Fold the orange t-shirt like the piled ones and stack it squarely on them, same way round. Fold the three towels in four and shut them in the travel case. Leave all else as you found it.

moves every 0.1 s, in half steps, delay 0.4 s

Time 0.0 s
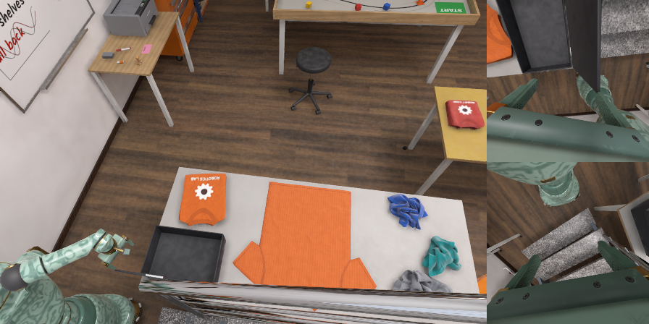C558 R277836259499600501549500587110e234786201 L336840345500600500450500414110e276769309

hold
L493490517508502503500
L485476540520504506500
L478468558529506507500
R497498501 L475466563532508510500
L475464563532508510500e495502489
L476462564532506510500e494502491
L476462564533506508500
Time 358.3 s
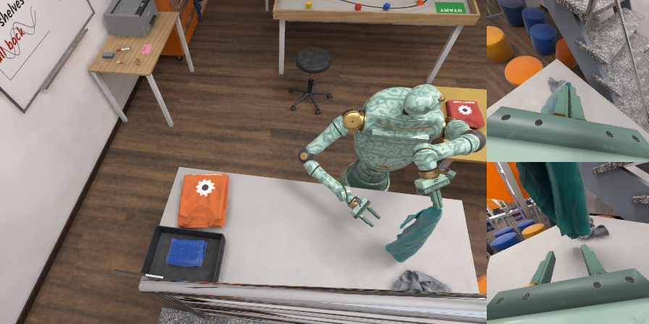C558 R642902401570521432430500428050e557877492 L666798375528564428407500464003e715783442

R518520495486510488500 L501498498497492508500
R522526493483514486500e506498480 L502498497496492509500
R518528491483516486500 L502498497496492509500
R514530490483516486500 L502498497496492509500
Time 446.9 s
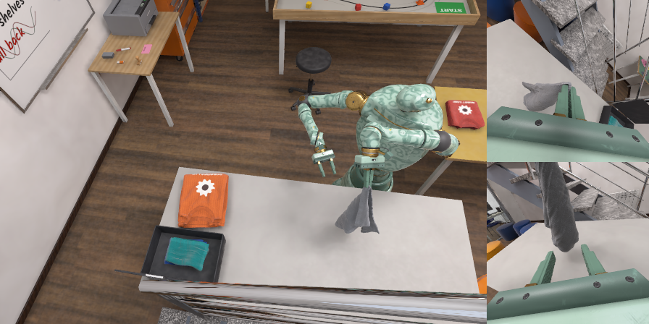C558 R584874458524526407403500475050e562863581 L602796400493567426407470481003e677776439

B510451527
B511448529
B512445531
B513442533
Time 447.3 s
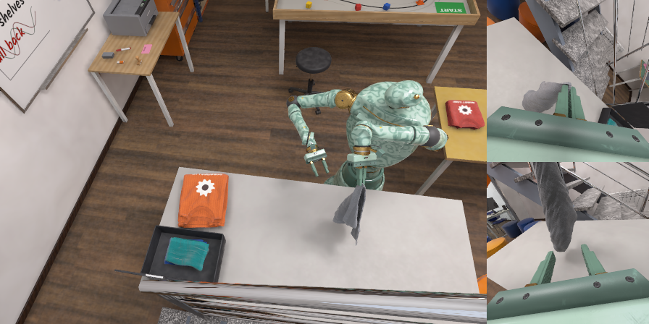C558 R574874459530526408405500469050e546863581 L596796403497567426408470476003e669776446

B513439534
B514438534
B514437535
B514437536
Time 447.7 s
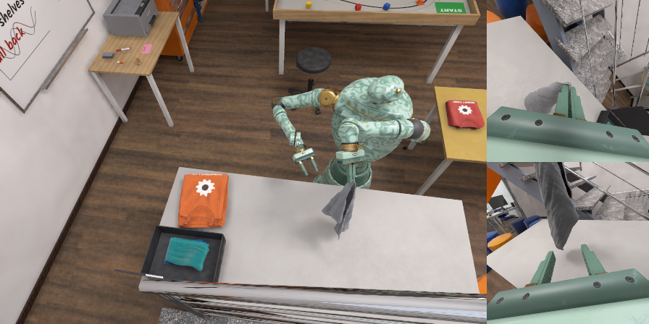C558 R560874461538526411408500461050e523863580 L586796407504567426410470468003e656776456

B514436536
B514437535
B514438534
B513440533
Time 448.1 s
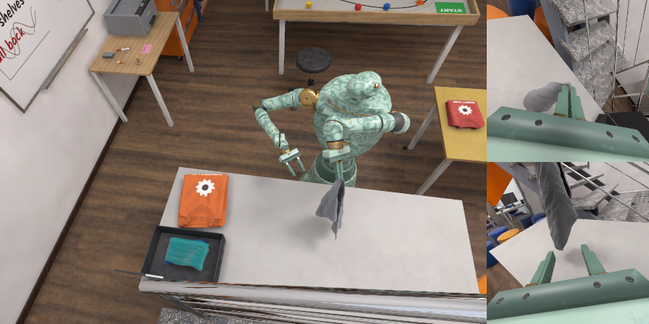C558 R543874462547526415412500452050e494863576 L575796411511567427414470459003e640776466

B513442532
B512444531
B511447530
B510451528
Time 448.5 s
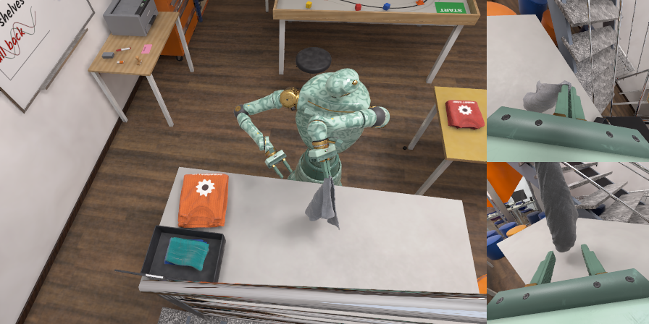C558 R527874461555526421418500443050e466863569 L563796413519567428419470450003e622776475

B510455525
B509459522
B507464520
B506469517
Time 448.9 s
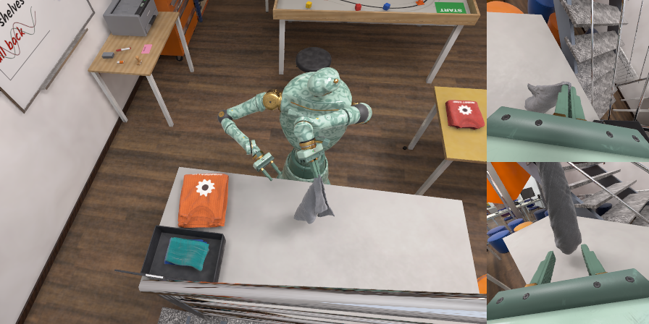C558 R512874458562526426423500436050e441863560 L553796414525567430424470443003e605776481

B505475514
B504480511
B503486508
B502491505
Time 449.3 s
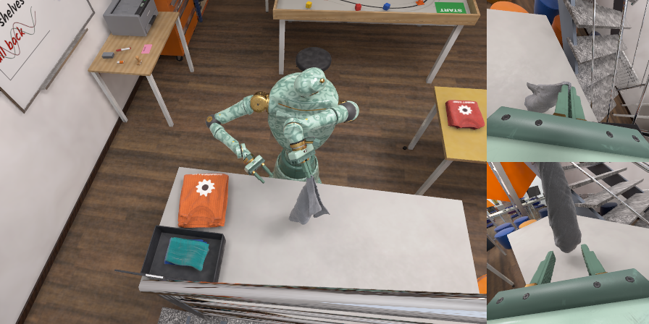C558 R502874455567526430428500431050e423863552 L545796414530567432427470438003e593776484

hold
hold
hold
hold
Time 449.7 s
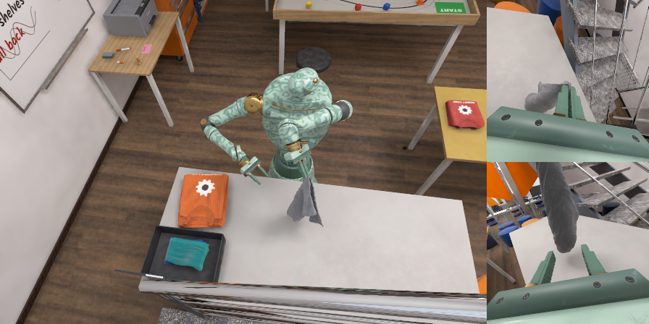C558 R497874454569526432430500429050e415863548 L542796414532567433429470436003e586776486

hold
hold
hold
hold
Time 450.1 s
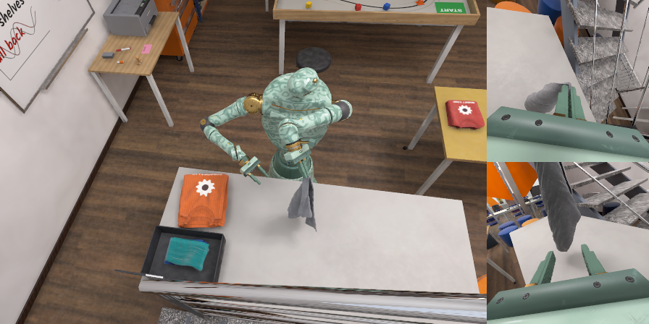C558 R497874454569526432430500429050e414863547 L542796414532567433429470436003e585776486

hold
hold
hold
hold
